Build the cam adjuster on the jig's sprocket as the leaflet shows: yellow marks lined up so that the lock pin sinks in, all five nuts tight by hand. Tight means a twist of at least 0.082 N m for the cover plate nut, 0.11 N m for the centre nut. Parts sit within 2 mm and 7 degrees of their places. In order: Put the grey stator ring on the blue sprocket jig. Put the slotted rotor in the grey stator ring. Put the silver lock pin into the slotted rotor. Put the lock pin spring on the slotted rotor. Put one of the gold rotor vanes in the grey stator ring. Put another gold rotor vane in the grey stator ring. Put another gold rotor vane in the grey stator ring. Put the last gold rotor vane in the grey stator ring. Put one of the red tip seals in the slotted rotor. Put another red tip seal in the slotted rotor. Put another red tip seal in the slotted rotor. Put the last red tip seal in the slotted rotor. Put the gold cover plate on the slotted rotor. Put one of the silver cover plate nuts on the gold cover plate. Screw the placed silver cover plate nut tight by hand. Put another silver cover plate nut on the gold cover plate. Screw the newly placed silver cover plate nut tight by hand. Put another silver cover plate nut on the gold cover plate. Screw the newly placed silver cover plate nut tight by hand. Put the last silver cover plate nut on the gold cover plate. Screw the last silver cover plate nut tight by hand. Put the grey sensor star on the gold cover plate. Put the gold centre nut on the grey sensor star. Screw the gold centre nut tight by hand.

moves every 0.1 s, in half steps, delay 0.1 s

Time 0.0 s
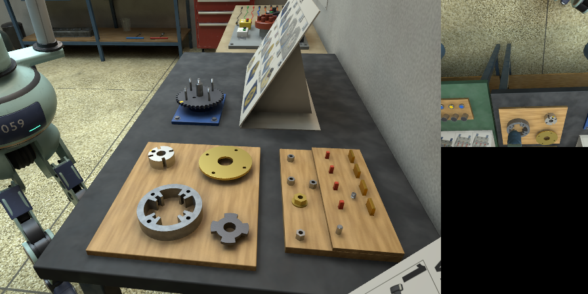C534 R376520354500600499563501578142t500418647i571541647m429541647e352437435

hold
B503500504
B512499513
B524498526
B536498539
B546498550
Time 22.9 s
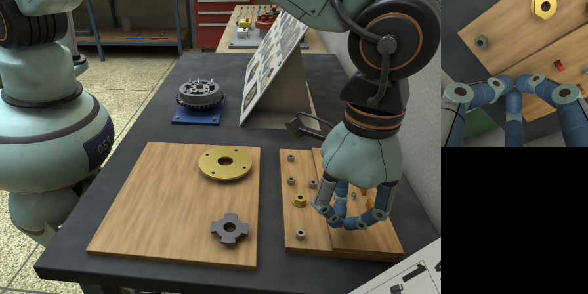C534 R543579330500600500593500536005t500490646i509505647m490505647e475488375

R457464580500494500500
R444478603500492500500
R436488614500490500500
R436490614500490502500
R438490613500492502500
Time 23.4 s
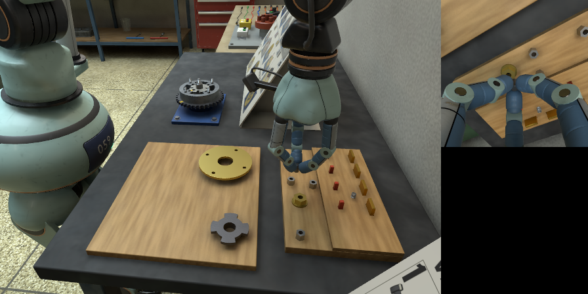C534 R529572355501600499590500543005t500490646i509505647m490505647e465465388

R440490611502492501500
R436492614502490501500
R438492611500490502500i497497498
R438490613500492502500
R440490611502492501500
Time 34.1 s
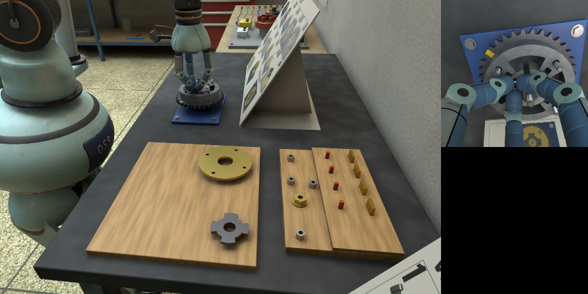C534 R483575437500600500568500573004t500491647i510505646m491505646e436441422

R492500502500532500500
R493500506500540500500
R496502507498540500500
R499502506498526500500
R503500503500506500500
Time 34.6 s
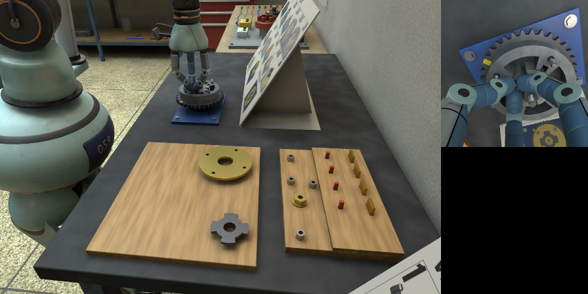C534 R482575438500600499586500551004t500492646i510505647m490505646e436440423

R504500499502484500500i496499498m502499499
R505500495502468500500i499500500
R505500495500460500500
R503502495500466500500
R500502498500494500500
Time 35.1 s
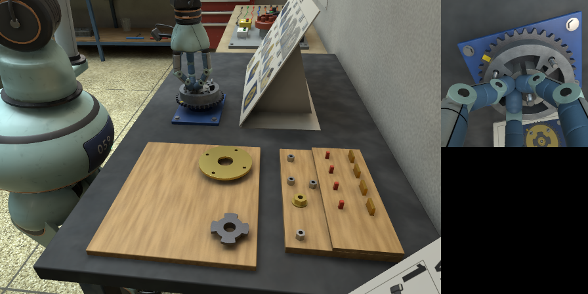C534 R483575438500600500573500568002t500492646i509504646m492504646e436441422

R498502500500520500500
R498502500498520500500
hold
R500502500500502500500t500499500i499500500m500501500
Rt500496500i502502500m498502500
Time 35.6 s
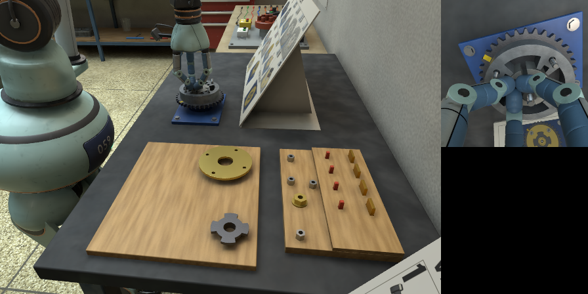C534 R483575438500600500578500563002t500492646i509505646m492504646e436440422

Rt500494501i503502501m496503501
Ri504503501
Rt500495501
Rt500495501
R498500499t500494501i501502500
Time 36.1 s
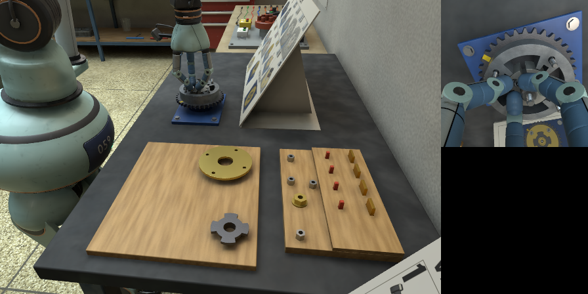C534 R483575438500600500578500563009t500489646i512506647m488507646e436441422

R498498499t500494502
Rt500493503
Rt500493503
Rt500493503
Rt500493503
R498498499t500492503i499500500
R498492499500496500500
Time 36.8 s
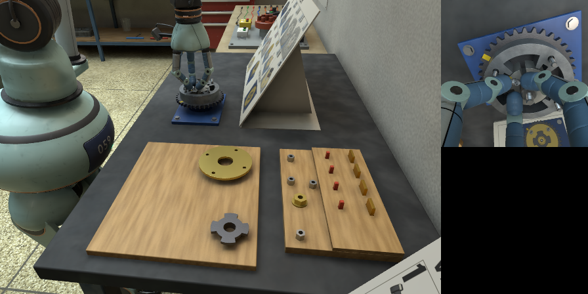C534 R483574438500600500578500563012t500488645i514508647m488507647e435440422

R499488496500490500500t500492503i498500500
R503492493500476500500t500493503
R504498491500464500500i499499500
R504502493500474500500
R501500498500490500500t500501500
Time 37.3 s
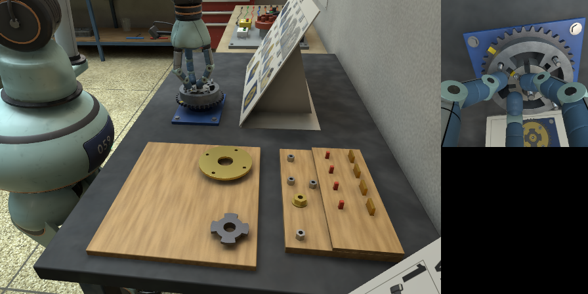C534 R483573437500600500566500575015t500481648i512508647m488507647e434440422

Rt500505498
Rt500505498
hold
R502502500t500502499
hold
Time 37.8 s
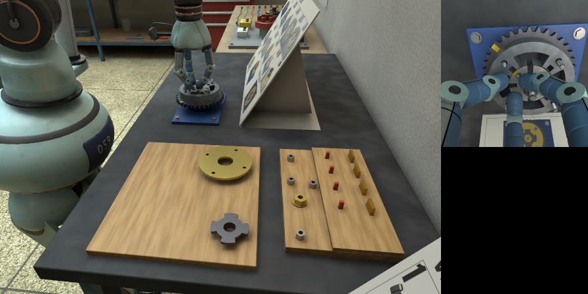C534 R483573436500600500563500578013t500485647i512507647m488507647e434440422

R500502500t500501500
R500502500
hold
R501502498
hold
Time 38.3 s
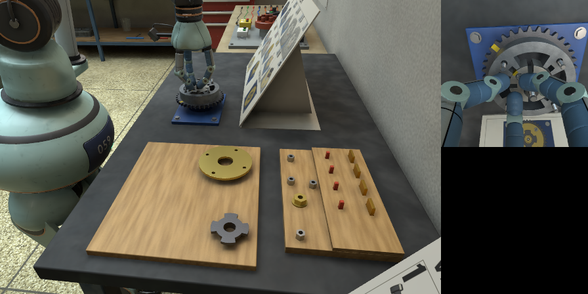C534 R484573436500600500563500578012t500486647i512507647m488507647e435440422

R501502498
R501502496
hold
hold
Ri499499499
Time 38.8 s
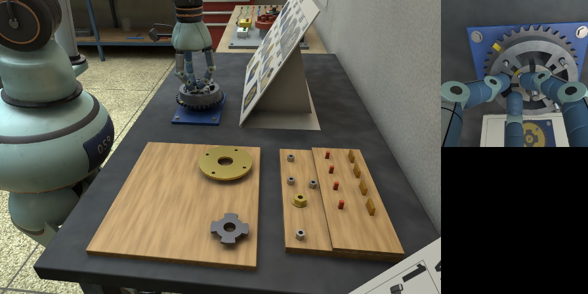C534 R484573436500600500563500578013t500486647i513508647m488507647e435440422

hold
Ri498499499
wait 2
R501502496i497498499
hold
R501500496
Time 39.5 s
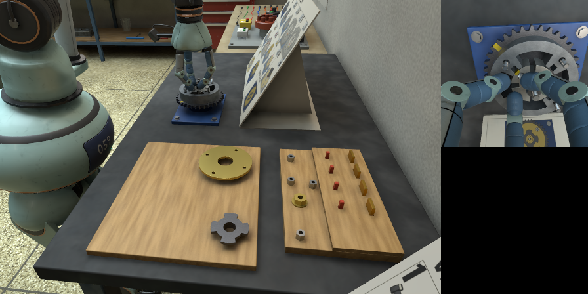C534 R484573435500600500563500578013t500486647i514508647m488507647e435440422

R501500496i496497498
R501500496
hold
R501502496i495496498
hold
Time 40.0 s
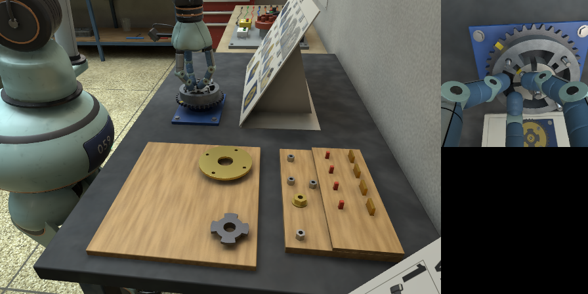C534 R484573435500600500563500578013t500486647i514508647m488507647e435440421

Ri495496498
hold
hold
Ri495495498
hold
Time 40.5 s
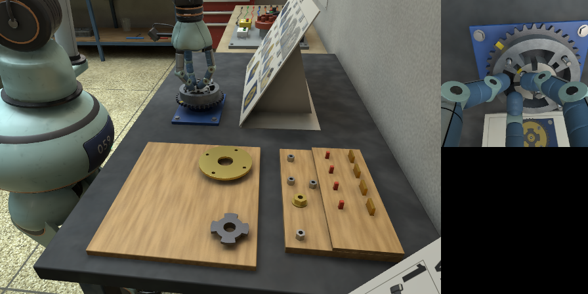C534 R484573435500600500563500577012t500486647i512507646m488507647e435440421

Ri499499500
Ri501500501
Ri502501502
Ri503502502
R500500502i504503502
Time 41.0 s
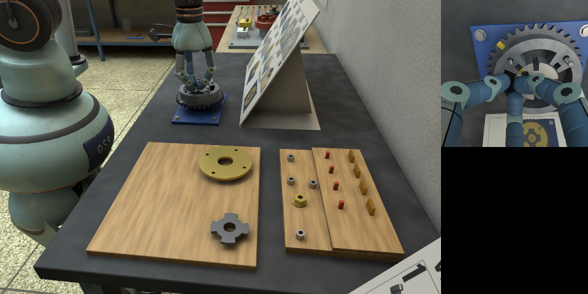C534 R484573434500600500563500578008t500486647i508504644m488507647e435440421

R499500504i505503503
R497498507i506504503
R496498507
R497498505i505503502
Ri501501500
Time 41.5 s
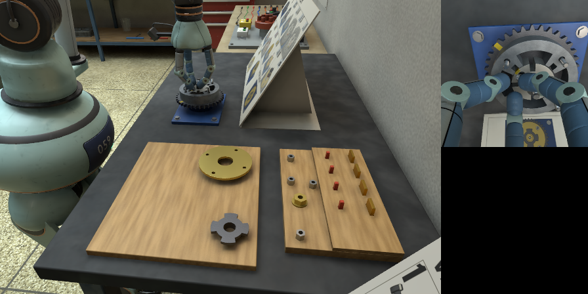C534 R484573435500600500563500578012t500486647i513507647m488507647e434440422

Ri499500499
Ri498499499
hold
R499490502500494500500
R499474504500484500500
R497470507500464500500t500492500i507504500m493504500
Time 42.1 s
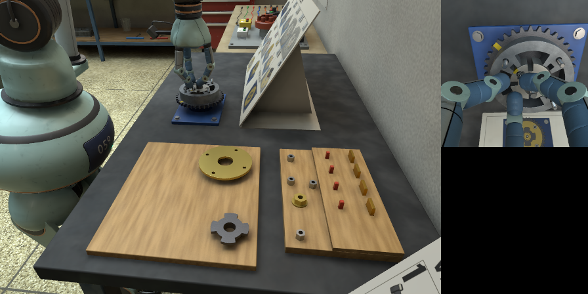C534 R483571436500600500561500580012t500486647i512507647m488507647e433440421

R496484511502438501500
R495496514502422501500
R495500514500416500500
R495502514500418500500
R493502514500416500500
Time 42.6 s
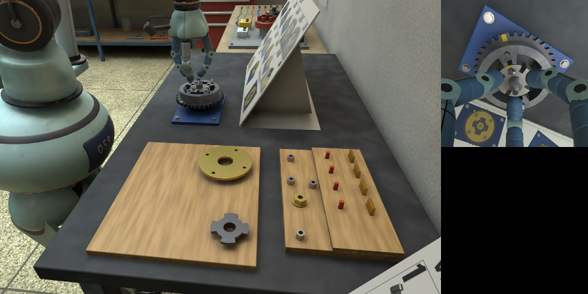C534 R482568439500600500502500600028t500478647i519511647m481511647e429438421

R494512512500432500500
R497526507500460500500
R499528504500484500500
hold
hold
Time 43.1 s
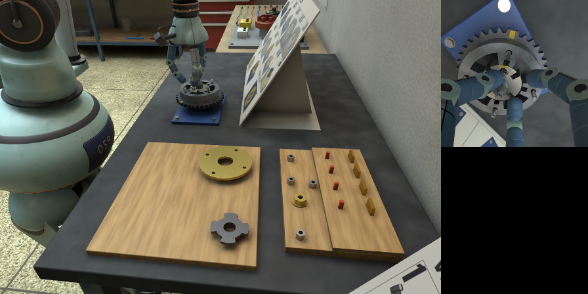C534 R481572441500600500461501592028t500478647i519511647m481511647e433439423

R500500498502500500500
hold
hold
hold
R500502502
R500506502
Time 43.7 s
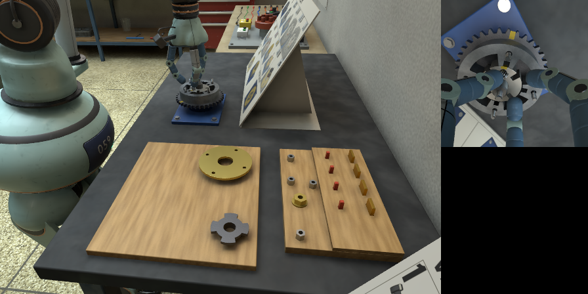C534 R481572441500600500461500592028t500478647i519511647m481511647e433440423

R500506500
R500504500
R500504500
hold
R500502500
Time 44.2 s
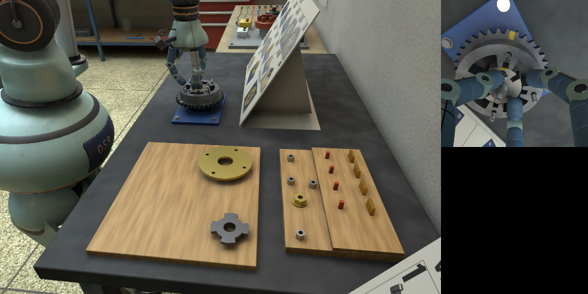C534 R481574441500600500461500592028t500478647i519511647m481511647e434440423

R500502500
hold
R500502498
hold
hold
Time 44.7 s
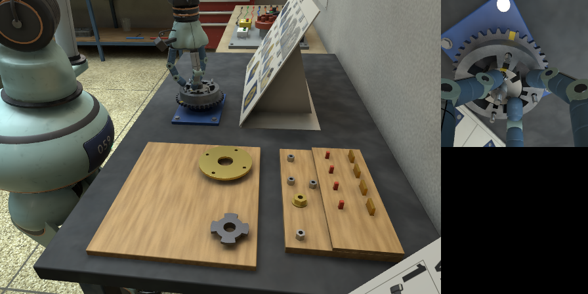C534 R481574441500600500461500592028t500478647i519511647m481511647e435440423

hold
R498502500
hold
R500502500
R500502500
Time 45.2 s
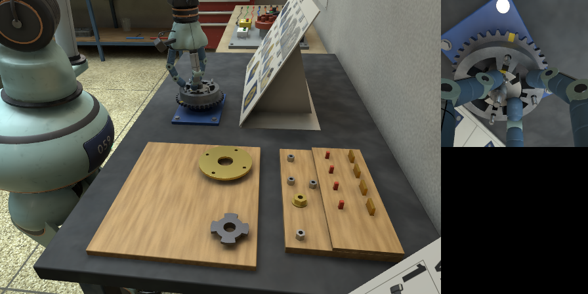C534 R481575441500600500461500592028t500478647i519511647m481511647e435440423

R500502500
R500502500
hold
R500502500
hold
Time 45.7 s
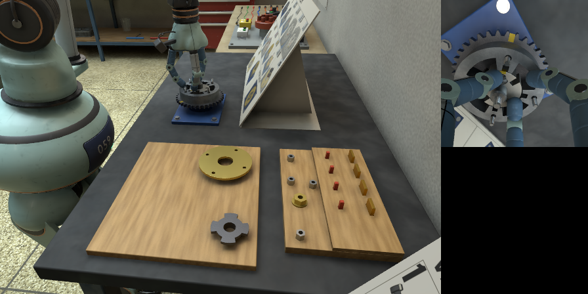C534 R481575441500600500461500592028t500477647i519511647m481511647e435440423

Rt500501499
hold
hold
Rt500501500
hold
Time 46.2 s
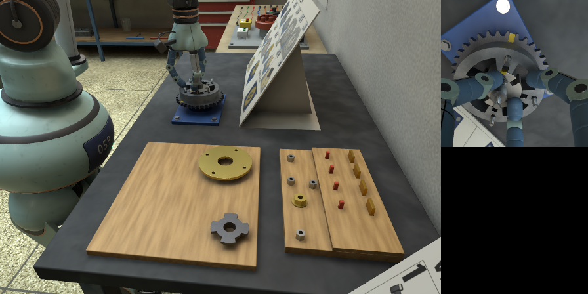C534 R481575441500600500461500592028t500478646i519511646m481511647e435440423

hold
R500500498
R501498498
R502496500
R500496502
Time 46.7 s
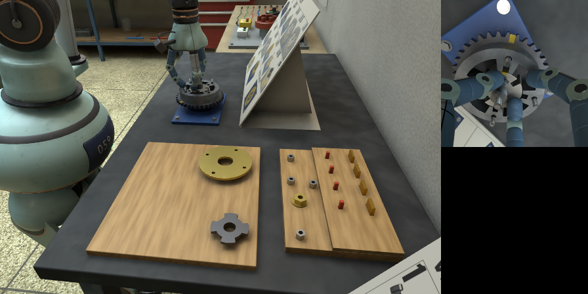C534 R481575441500600500461500592028t500479646i519511647m481511647e435440423

R499498502t500499500
R499500502
R499502502
hold
R500502500
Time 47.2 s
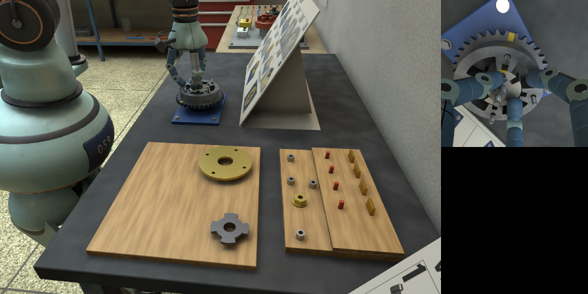C534 R481574441500600500461500592028t500478646i519511647m481511647e435440423

R500502500
R500502500
R500502500
Rt500501500
R501502498
